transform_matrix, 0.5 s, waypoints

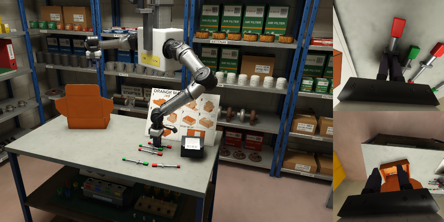R 371 -274 339, 0 0 -100, -71 71 0, 40. L 378 420 14, 0 0 -100, 87 49 0, 9. Base. Camera 1208 1398 759, -62 -68 -39, -74 67 2
right matrix: -0.706 -0.708 0.000 0.371 -0.708 0.706 0.000 -0.274 0.000 0.000 -1.000 0.339; gripper: 0.040
left matrix: -0.485 0.874 0.000 0.378 0.874 0.485 -0.001 0.420 -0.001 -0.001 -1.000 0.014; gripper: 0.009
base: 0.000 0.000 0.000

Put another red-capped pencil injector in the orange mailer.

right matrix: -0.706 -0.708 0.000 0.371 -0.708 0.706 0.000 -0.274 0.000 0.000 -1.000 0.338
left matrix: -0.516 0.856 0.018 0.378 0.856 0.516 0.019 0.402 0.007 0.025 -1.000 0.156; gripper: 0.007
